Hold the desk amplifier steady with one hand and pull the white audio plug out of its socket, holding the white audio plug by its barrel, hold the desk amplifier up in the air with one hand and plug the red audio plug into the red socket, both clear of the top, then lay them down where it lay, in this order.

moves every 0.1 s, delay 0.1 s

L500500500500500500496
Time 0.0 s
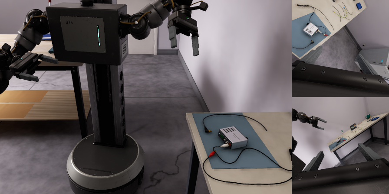C529 R407587457593507465465523409110e313627511 L537564447505573432424459450110e568505544

L502503499
L506508499501501499493
L513517497502503497500
L521527495504504495497
L527535493505505495500
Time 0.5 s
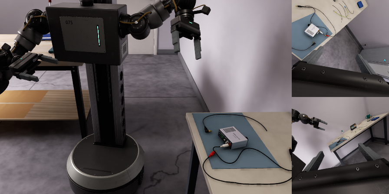C529 R407587457593507465465523409110e313627511 L542571445505575434420464452100e573510541

L530539493505505494496
L531540493505506494500
L531540494505506493497
L531539493505505493500
L531539493505505493496
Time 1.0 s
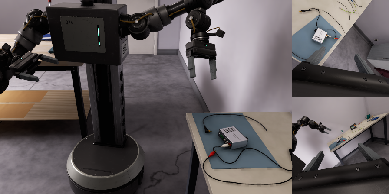C529 R407587457593507465465523409110e313627511 L558592441507580441412477458093e582526535

L531540493505506493500
L532540493505506493500
L532539493505505494500
L531539493505505494500
L530538494505505494500
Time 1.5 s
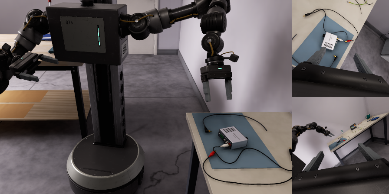C529 R407587457593507465465523409110e313627511 L574613437510585448406491467089e585536529

L529536494504505494500
L523529495503504495500
L516519497502503496500
L508509498
L503502500
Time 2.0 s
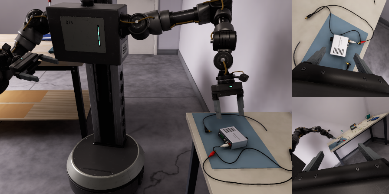C529 R407587457593507465465523409110e313627511 L585627435513586451404500473089e586542524

hold
hold
L500501499
L501506496
L502512493501500500500
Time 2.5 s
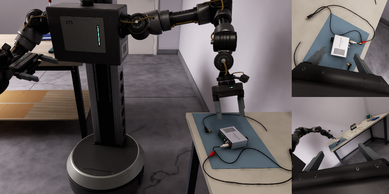C529 R407587457593507465465523409110e313627511 L585628434514586451404500473089e586543524

L503522487
L505530483
L504530484
L504523487
L502514492
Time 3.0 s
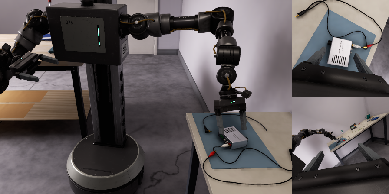C529 R407587457593507465464523409110e313627511 L587641427513587452404500473089e587554515

L501507496
hold
hold
L500500500500500500460
L500500500500500500460
L500499500499500500460
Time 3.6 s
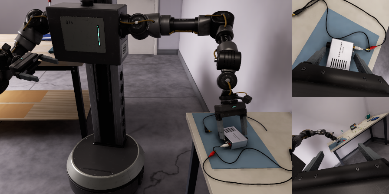C529 R407587457593507465465523409110e313627511 L587643426513587452404500473089e587556514

L500499500499500500460
L500500501500500500460
L500500500500500500490
L500500500500500500490
L500500500500500500490
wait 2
